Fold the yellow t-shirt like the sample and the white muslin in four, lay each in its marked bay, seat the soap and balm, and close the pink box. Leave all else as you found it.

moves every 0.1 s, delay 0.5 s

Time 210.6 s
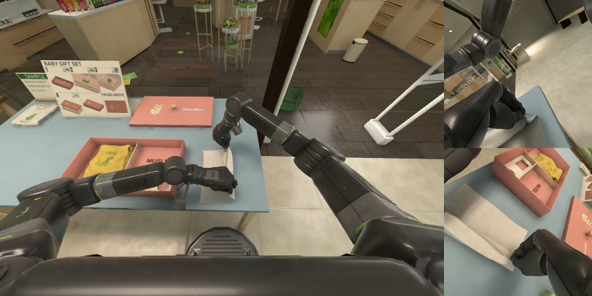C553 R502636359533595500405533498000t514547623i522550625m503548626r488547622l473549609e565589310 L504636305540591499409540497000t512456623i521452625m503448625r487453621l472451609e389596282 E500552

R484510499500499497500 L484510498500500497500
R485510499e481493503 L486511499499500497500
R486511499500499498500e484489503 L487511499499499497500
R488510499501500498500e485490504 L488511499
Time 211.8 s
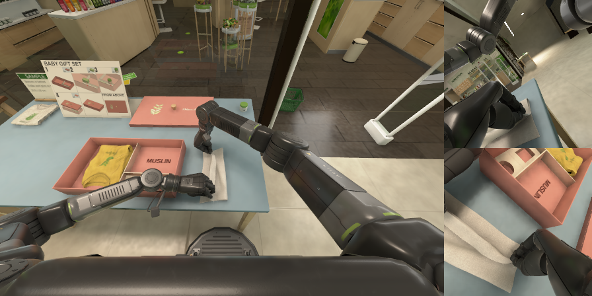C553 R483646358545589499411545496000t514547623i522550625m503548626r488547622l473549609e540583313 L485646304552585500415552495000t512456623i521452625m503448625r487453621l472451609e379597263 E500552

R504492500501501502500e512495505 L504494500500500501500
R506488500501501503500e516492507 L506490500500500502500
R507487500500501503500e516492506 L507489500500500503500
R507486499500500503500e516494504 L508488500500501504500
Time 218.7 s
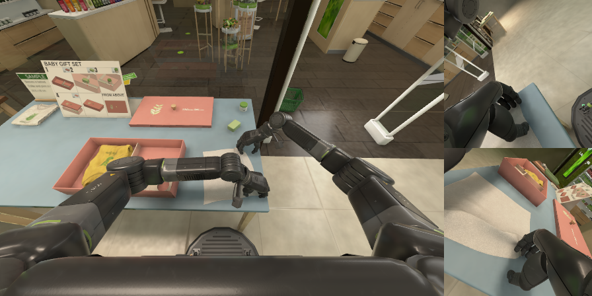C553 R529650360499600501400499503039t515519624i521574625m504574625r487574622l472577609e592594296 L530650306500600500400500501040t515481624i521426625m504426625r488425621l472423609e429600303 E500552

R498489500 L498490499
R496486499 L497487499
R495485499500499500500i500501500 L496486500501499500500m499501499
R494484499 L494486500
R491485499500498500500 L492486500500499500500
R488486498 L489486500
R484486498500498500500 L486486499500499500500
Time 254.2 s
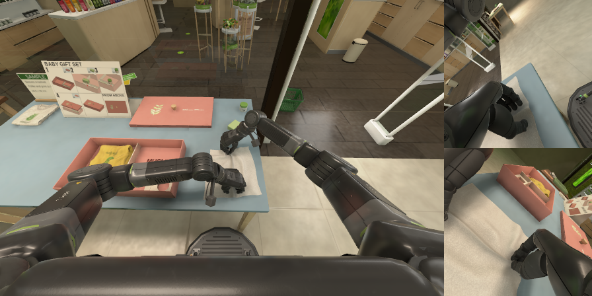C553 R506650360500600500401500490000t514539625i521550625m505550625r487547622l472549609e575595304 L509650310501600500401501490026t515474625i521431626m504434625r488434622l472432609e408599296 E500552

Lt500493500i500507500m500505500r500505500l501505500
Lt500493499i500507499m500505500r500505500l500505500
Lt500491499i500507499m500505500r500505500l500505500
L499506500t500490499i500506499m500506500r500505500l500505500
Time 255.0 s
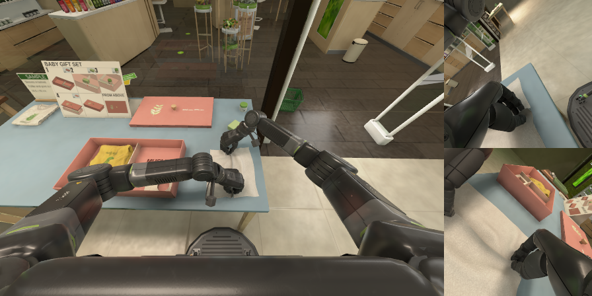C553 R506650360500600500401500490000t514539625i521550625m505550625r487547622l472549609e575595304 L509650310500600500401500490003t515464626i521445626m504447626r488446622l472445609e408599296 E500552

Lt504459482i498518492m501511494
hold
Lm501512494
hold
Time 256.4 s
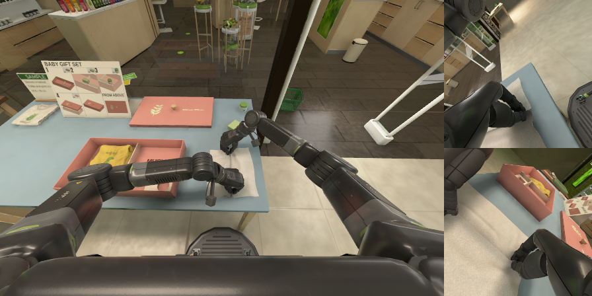C553 R506650359500600500401500490000t514539625i521550625m505550625r487547622l472549609e575595304 L509650310500600501401500490000t516462626i522450626m508449627r488453622l472451609e408599296 E500552

R501487500500501500500 L501488500500502500500
R501486500500502500500 L501487500
R501484501500502500500 L501486501500502500500
R502483502500502500500 L501484501
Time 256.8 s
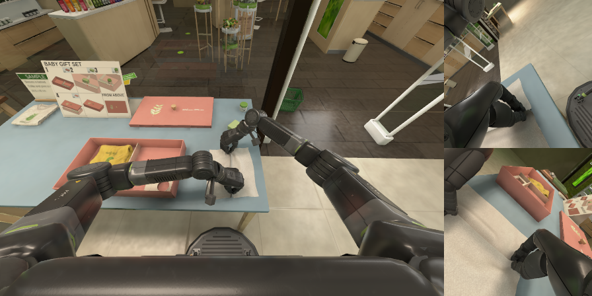C553 R506648359500600500400500491000t514539625i521550625m505550625r487547622l472549609e575595304 L508648310499600500400499491000t516462626i522450626m508449627r488453622l472451609e408598296 E500552

R503482503500502500500 L501483501500502500500
R504482503500502500500 L501482502499502500500
R503481502500502500500 L502482502499502500500
R503481503500502500500 L501482502500502500500
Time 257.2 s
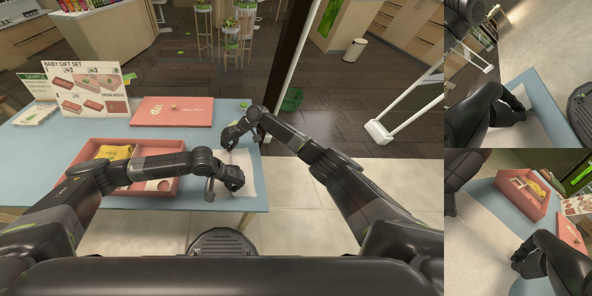C553 R506642360500600500400500493000t514539625i521550625m505550625r487547622l472549609e577593304 L509642310500600500400500493000t516462626i522450626m508449627r488453622l472451609e408595299 E500552

R503482503 L502483502500502500500
R504483503500501500500 L501483502
R504484502500501500500 L502484502500501500500
R504485503500502500500 L501485502500501500500
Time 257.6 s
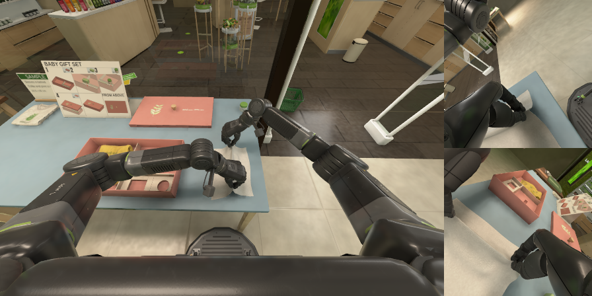C553 R508634361500600500400500496000t514539625i521550625m505550625r487547622l472549609e579590305 L509635311499600499400499496000t516462626i522450626m508449627r488453622l472451609e409592301 E500552

R504485502 L502485502500502500500
R504486502 L502486502
R504487502500501500500 L502488502
R503489502 L501489502
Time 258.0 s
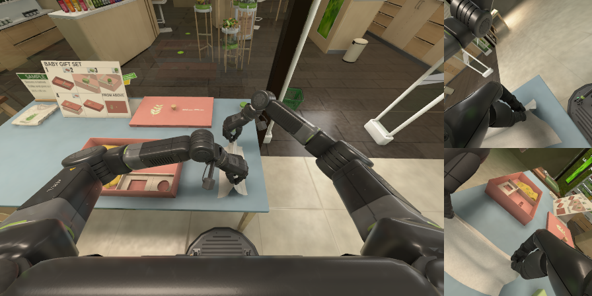C553 R509627362500600500400500497000t514539625i521550625m505550625r487547622l472549609e581587306 L510627312500600499400500498000t516462626i522450626m508449627r488453622l472451609e410588304 E500552

R503490502 L501490502500501500500
R502492502 L501492502
R502495501 L501495501
R500498500
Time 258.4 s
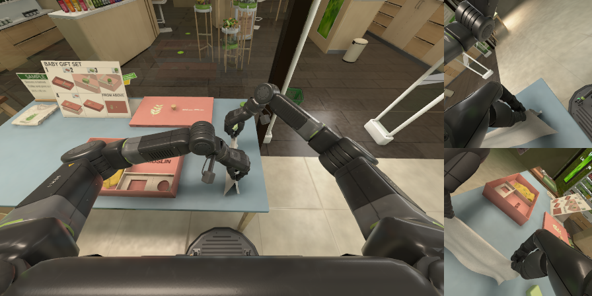C553 R510622363500600500400500499000t514539625i521550625m505550625r487547622l472549609e581585307 L510622313500600500400500499000t516462626i522450626m508449627r488453622l472451609e410586305 E500552

hold
hold
hold
hold
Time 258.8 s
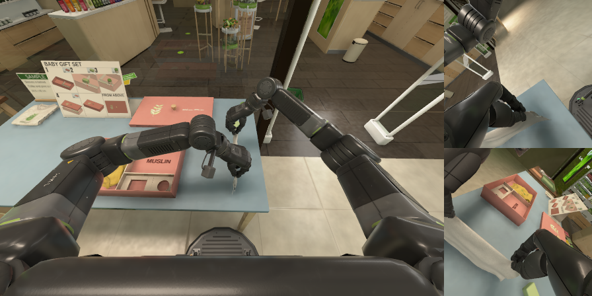C553 R512618364500600500400500500000t514539625i521550625m505550625r487547622l472549609e582583308 L511618314500600499400500500000t516462626i522450626m508449627r488453622l472451609e411584307 E500552

hold
L499501499
hold
hold
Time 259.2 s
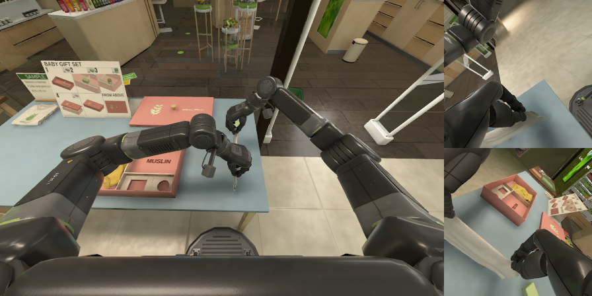C553 R512618364500600500400500500000t514539625i521550625m505550625r487547622l472549609e582583308 L511618314500600499400500500000t516462626i522450626m508449627r488453622l472451609e412583307 E500552

L500501498
hold
hold
hold
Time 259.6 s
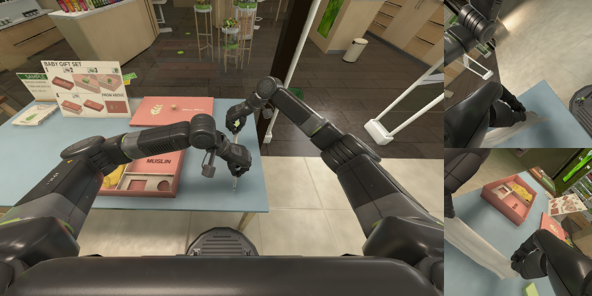C553 R511618364500600500400500500000t514539625i521550625m505550625r487547622l472549609e582583308 L511618315499600499400500500000t516462626i522450626m508449627r488453622l472451609e411583307 E500552

hold
hold
hold
hold
hold
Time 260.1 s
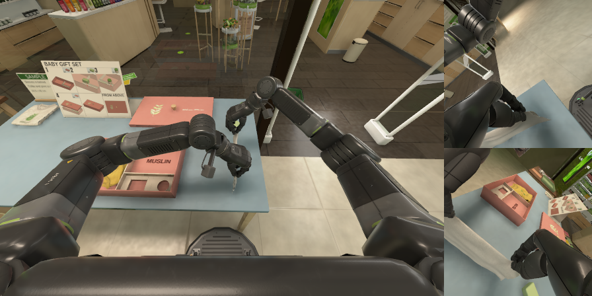C553 R511618364500600500400500500000t514539625i521550625m505550625r487547622l472549609e582583308 L511618314500600499400500500000t516462626i522450626m508449627r488453622l472451609e411583307 E500552

hold
hold
hold
hold
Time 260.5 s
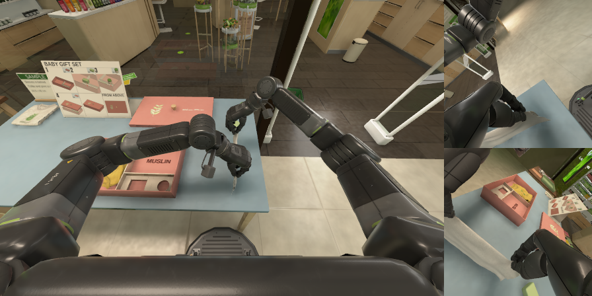C553 R511618364500600500400500500000t514539625i521550626m505550625r487547622l472549609e582583308 L511618314500600499400500500000t516462626i522450626m508449627r488453622l472451609e411583307 E500552

hold
hold
hold
hold
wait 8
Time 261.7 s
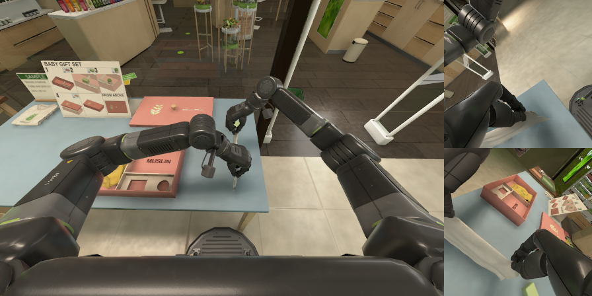C553 R511618364500600500400500500000t514539625i521550626m505550625r487547622l472549609e582583308 L511618314500600499400500500000t516462626i522450626m508449627r488453622l472451609e411583307 E500552

hold
hold
hold
hold
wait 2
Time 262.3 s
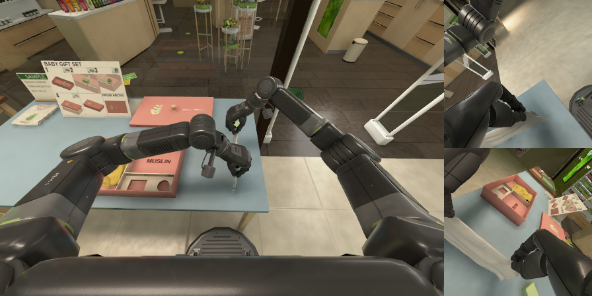C553 R511618364500600500400500500000t514539625i521550626m505550625r487547622l472549609e582583308 L511618314500600499400500500000t516462626i522450626m508449627r488453622l472451609e411583307 E500552

hold
hold
hold
hold
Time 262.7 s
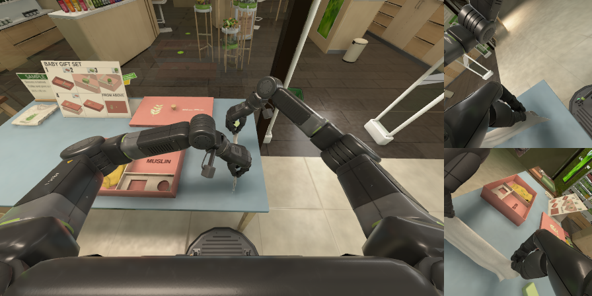C553 R511618364500600500400500500000t514539625i521550626m505550625r487547622l472549609e582583308 L511618314500600499400500500000t516462626i522450626m508449627r488453622l472451609e411583307 E500552

hold
hold
hold
hold
hold
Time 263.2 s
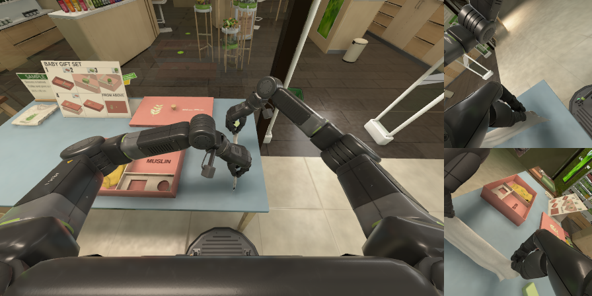C553 R511618364500600500400500500000t514539625i521550626m505550625r487547622l472549609e582583308 L511618314500600499400500500000t516462626i522450626m508449627r488453622l472451609e411583307 E500552

hold
hold
hold
hold
hold
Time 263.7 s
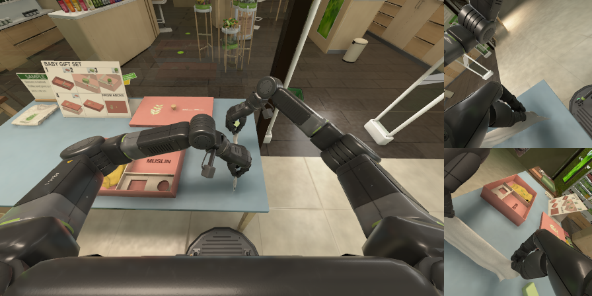C553 R511618364500600500400500500000t514539625i521550626m505550625r487547622l472549609e582583308 L511618314500600499400500500000t516462626i522450626m508449627r488453622l472451609e411583307 E500552

hold
hold
hold
hold
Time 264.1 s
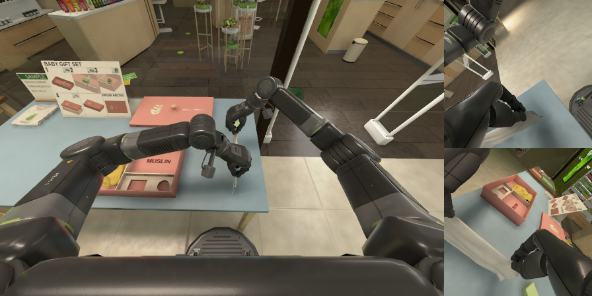C553 R511618364500600500400500500000t514539625i521550626m505550625r487547622l472549609e582583308 L511618314500600499400500500000t516462626i522450626m508449627r488453622l472451609e411583307 E500552

hold
hold
hold
hold
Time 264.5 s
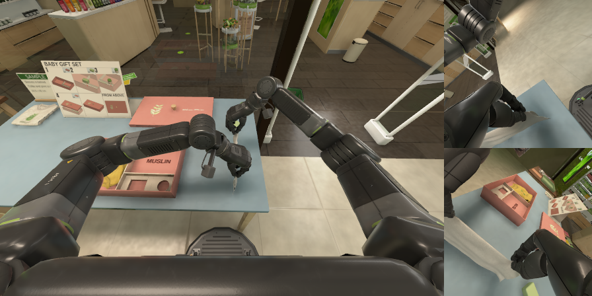C553 R511618364500600500400500500000t514539625i521550626m505550625r487547622l472549609e582583308 L511618314500600499400500500000t516462626i522450626m508449627r488453622l472451609e411583307 E500552

hold
hold
hold
hold
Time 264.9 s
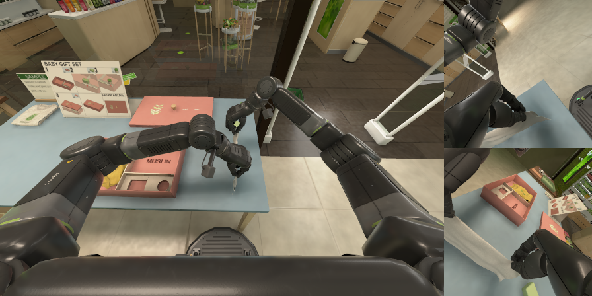C553 R511618364500600500400500500000t514539625i521550626m505550625r487547622l472549609e582583308 L511618314500600499400500500000t516462626i522450626m508449627r488453622l472451609e411583307 E500552

hold
hold
hold
hold
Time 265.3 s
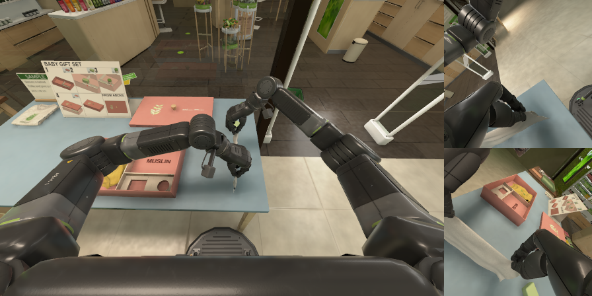C553 R511618364500600500400500500000t514539625i521550625m505550625r487547622l472549609e582583308 L511618314500600499400500500000t516462626i522450626m508449627r488453622l472451609e411583307 E500552

hold
hold
hold
hold
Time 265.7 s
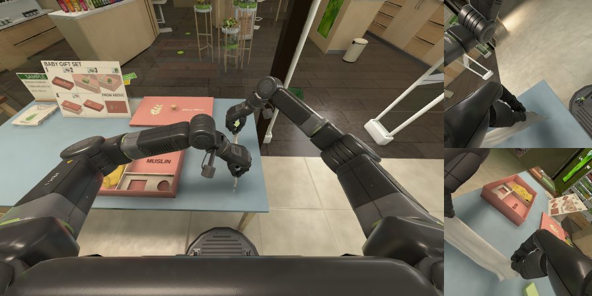C553 R511618364500600500400500500000t514539625i521550626m505550625r487547622l472549609e582583308 L511618314500600499400500500000t516462626i522450626m508449627r488453622l472451609e411583307 E500552

hold
R502500499 L502500499
R504499499500501500500 L505499499
R506498499 L507498500
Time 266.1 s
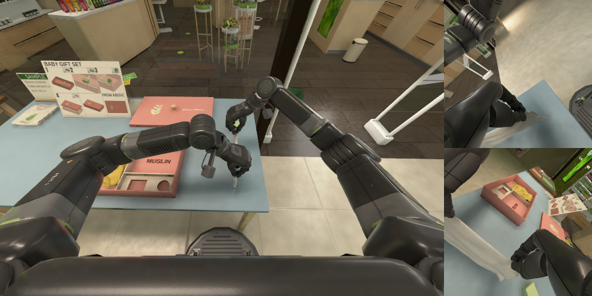C553 R511618364500600500400500500000t514539625i521550626m505550625r487547622l472549609e582583308 L511618314500600499400500500000t516462626i522450626m508449627r488453622l472451609e411583307 E500552

R506498500 L506498500
R506499500 L506498499
R506499499 L506499499501500499500
R506500499 L506500499
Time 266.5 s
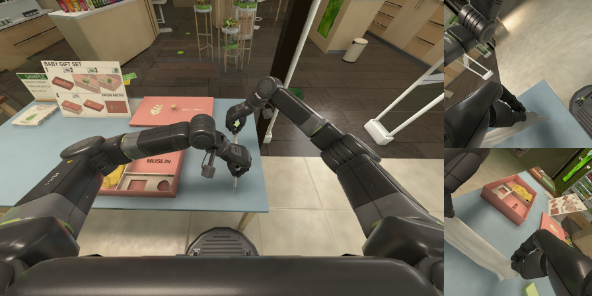C553 R512618364500600500400500500000t514539625i521550626m505550625r487547622l472549609e583583308 L511618314500600499400500500000t516462626i522450626m508449627r488453622l472451609e412583307 E500552

R505500499 L505501499
R504501499 L505501499
R504501499e506497499 L504501499
R503502499 L503502499
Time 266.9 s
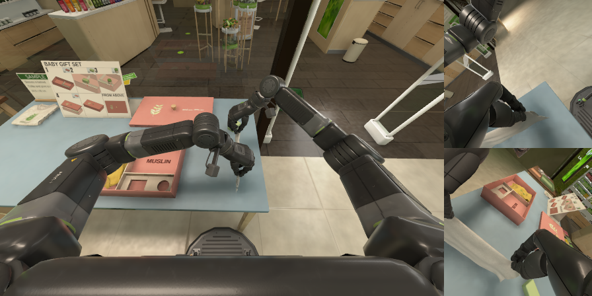C553 R514617364500600500400500501000t514539625i521550626m505550625r487547622l472549609e584583307 L514617314499600499400499500000t516462626i522450626m508449627r488453622l472451609e414583308 E500552

R502502500501501499500 L501503499
R499504500 L499504499
R497507499 L497507499
R495509499 L495509499500500499500
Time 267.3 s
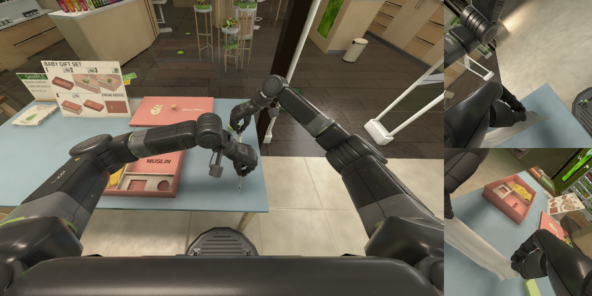C553 R516617364500600500400500501000t514539625i521550625m505550625r487547622l472549609e586582307 L516617314500600500400500500000t516462626i522450626m508449627r488453622l472451609e416584309 E500552

R494510499500499499500 L495510499
R494510500500499498500 L494510499500500498500
R494511500500500498500 L493511499500500498500
R492512500500501498500 L491512499500500497500
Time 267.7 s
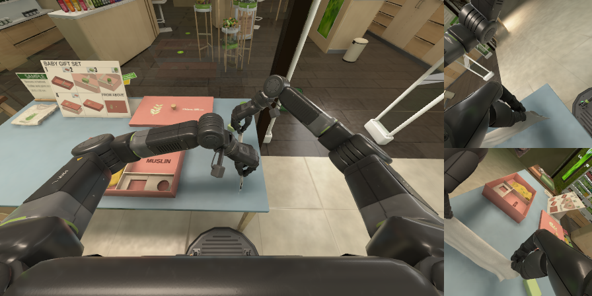C553 R517617364501600500400501501000t514539625i521550626m505550625r487547622l472549609e586582307 L517617314500600500400500500000t516462626i522450626m508449627r488453622l472451609e416584309 E500552

R490513499500500497500 L491513499500500497500
R488513499500500496500 L489514499500500496500
R488513500500500495500 L488514499500500495500
R487514500501500494500 L486514499500500495500e480504486
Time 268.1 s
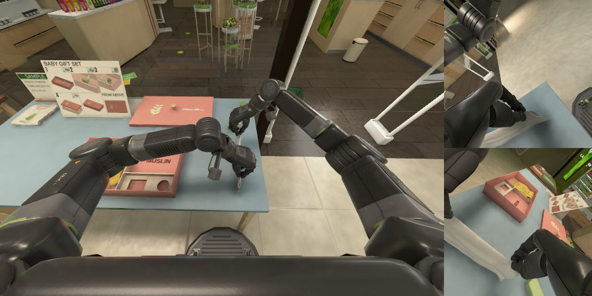C553 R515621364502600500400502501000t514539625i521550626m505550625r487547622l472549609e584583307 L515621314502600500400502500000t516462626i522450626m508449627r488453622l472451609e414586307 E500552

R486514500501500494500 L486515499500500495500
R486515499501500494500 L486515499500500494500
R486514499500500494500 L486516499500500494500
R486514500500500494500 L485515500500500494500
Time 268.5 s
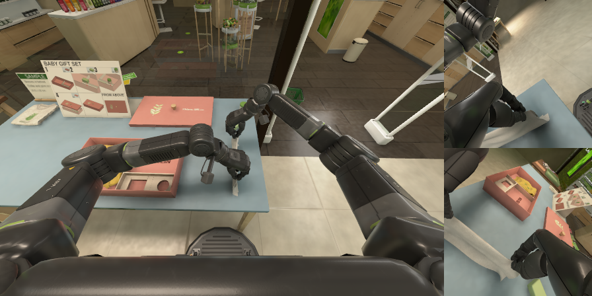C553 R512625364506600500400506501000t514539625i521550626m505550625r487547622l472549609e581584308 L511625314506600500400506500000t516462626i522450626m508449627r488453622l472451609e409589303 E500552

R485514500500500494500 L485515500500500493500
R485514500500500494500 L485514500500500493500
R485513499500500494500 L485514499500500494500
R485513499500500494500 L486512499500500494500
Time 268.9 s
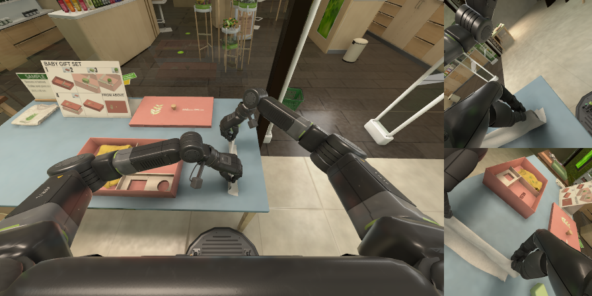C553 R506632364515599500401515501000t514539625i521550626m505550625r487547622l472549609e573585310 L506632314514599500401514500000t516462626i522450626m508449627r488453622l472451609e400592295 E500552

R486513500501500494500 L486512499499500494500
R486511500501500494500 L487512499499500494500
R487510500501500495500 L487512499500500495500
R488509500500500495500 L488510499500500495500
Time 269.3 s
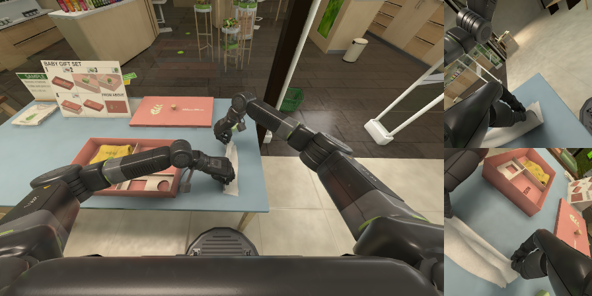C553 R501637364523597500403523501000t514539625i521550626m505550625r487547622l472549609e565585312 L500637315523597500403523501000t516462626i522450625m508449627r488453622l472451609e393594288 E500552

R489508500500500496500 L488508499500500496500
R489506500500500496500 L489507500500500496500
R489506499500500497500 L489507499500500497500
R490506499500500497500e485494502 L490506499500500497500
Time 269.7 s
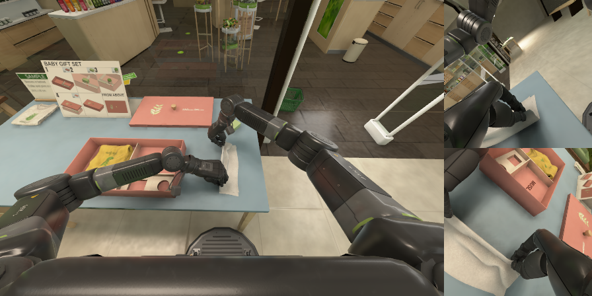C553 R496641364530595500405530501000t514539625i521550626m505550625r487547622l472549609e559584313 L496641315530595500405530500000t516462626i522450625m508449627r488453622l472451609e389594284 E500552

R490506499e486493503 L490506499500500497500
R491504500501500498500e487493502 L492505499
R492504500501500498500e487494501 L492504499500500498500
R493503500e489494502 L493503499
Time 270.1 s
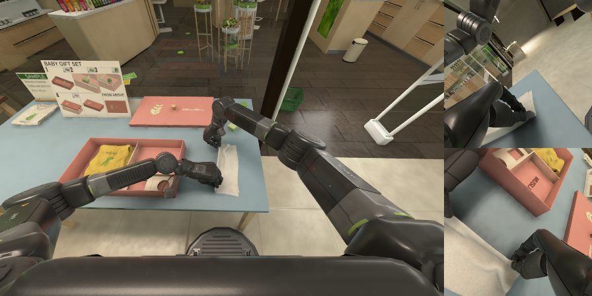C553 R491644364536593500407536501000t514539625i521550626m505550625r487547622l472549609e551584313 L491644315536593500407536501000t516462626i522451625m508449627r488453622l472451609e386596279 E500552

R494503500500500499500e489495502 L493504499500500499500
hold
hold
hold
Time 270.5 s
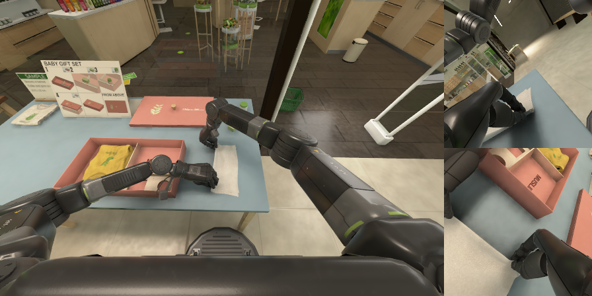C553 R488646364539592500408539501000t514539624i521550626m505550625r487547622l472549609e545581314 L487646315539592500408539501000t516462626i522451625m508449627r488453622l472451609e384596275 E500552

hold
hold
hold
hold
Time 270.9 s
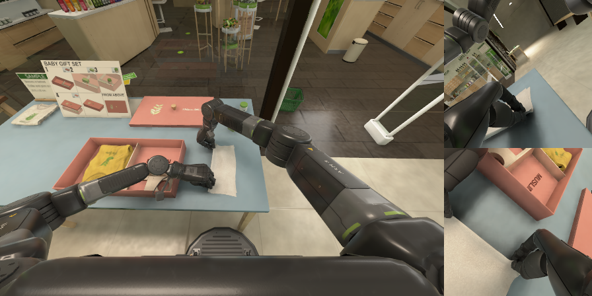C553 R485646364541591500409541501000t514539624i521550626m505551625r487547622l472549609e542580314 L485647314541591500409541501000t516462626i522451625m508449627r488453622l472451609e383596273 E500552

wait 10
R500500499t504527487i499484493m499495496r500503500l500502500 L500500500t503466485i498513494m496509494r499498500l500498500
R499500499499499500500t502510495i500498498m499504499r500510500l499509501e498495501 L500499500t501485494i499500499m497500498r500493500l499491501
Rt502492500i501512500m499514501r499521502l499515501e497493502 Lt499507498i499487500m498489499r500483500l499485501
R499499500t502486501i502516500m500511500r500514500l500516500 L500499500t499513498i497483500m500486499r500480501l500484500
Rt501483501i501516499m500513500r501507499l501509499 L499499500t499516499i498483499m499485499r500488500l501491499
R499499499t500491501i500508500m500506500r501505499l501507499 L499499500t500509500i499492500m499492500r500495499l501493499
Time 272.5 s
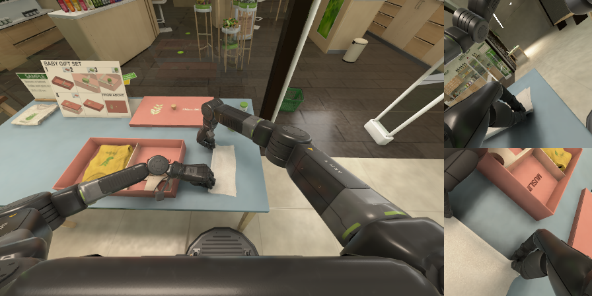C553 R485646364541591500409541501000t514539624i521550626m505551625r487547622l472549609e542580314 L485647314541591500409541501000t516462626i522451625m508449627r488453622l472451609e383596273 E500552

Rt500497500i500502500 L499500500m500498500r500499499
R499500500 L499500500
R499500500t500501500i500499500 L498500500t500499500i500501500
R498500500 L498500500
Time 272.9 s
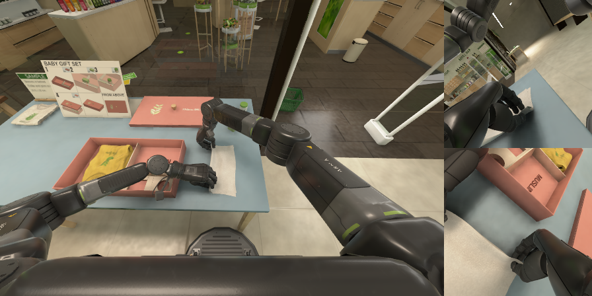C553 R485646364541591499409541500017t515531624i521564626m504563625r487564622l472565610e541578315 L484646315541591500409541501018t515469624i522436626m505436626r487434622l472435610e383596273 E500552

R497499499 L497499499
R496498499 L496498499
R496495499501500501500 L496496499
R496493500501500502500 L497493500499500502500
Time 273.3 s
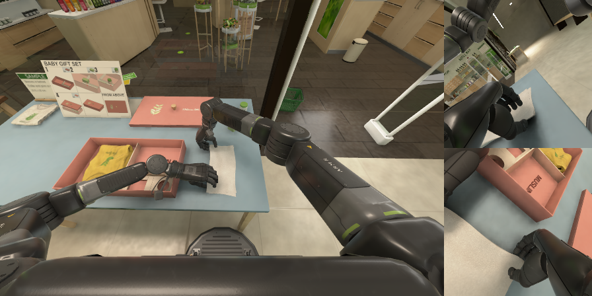C553 R484646364541591499409541500028t515525625i521568625m504568625r488569622l472570609e540578315 L484646315541591500409541501028t515475624i521432625m504432625r487432621l472430609e382596273 E500552

R498490500500500504500 L498490500499500503500
R499487500500500505500 L498488500500500505500e495486508
R501485500500500506500e516492505 L499485499500500506500
R500484499500500506500e517491504 L501483500500500507500
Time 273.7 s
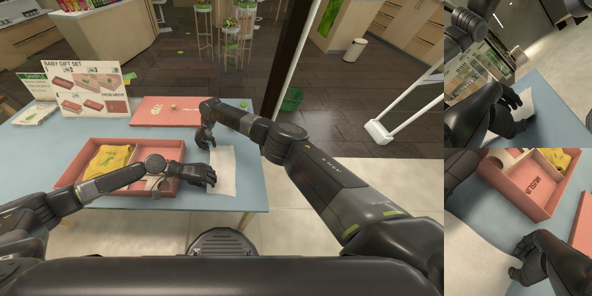C553 R483645364541591499409541500027t515526625i521568625m504568625r488569622l472570609e539577315 L482645315540591500409540501027t515474624i521432625m504432625r487432621l472430609e382595272 E500552

R502489499 L502488499500500505500
R501496499500500502500 L501496500
R500500499
R500501499500500501500
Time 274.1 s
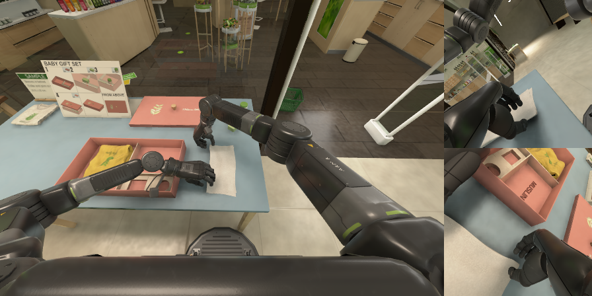C553 R481640365536593500407536500027t515526625i521568625m504568625r488569622l472570609e543576316 L481641315536593500407536500027t515474624i521432625m504432625r487432621l472430609e380590274 E500552

hold
L501501499
hold
hold
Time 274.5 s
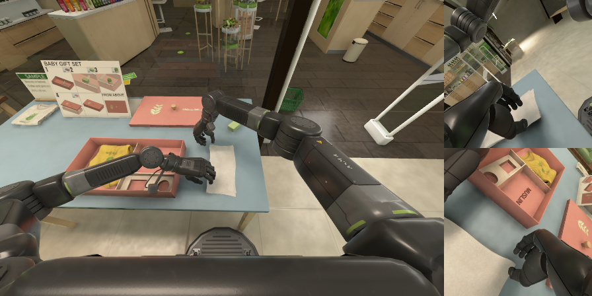C553 R481637365531595500405531500027t515526625i521568625m504568625r488569622l472570609e546574317 L481637315531595499405531500027t515474624i521432625m504432625r487432621l472430609e379588276 E500552

L502500499
hold
hold
hold
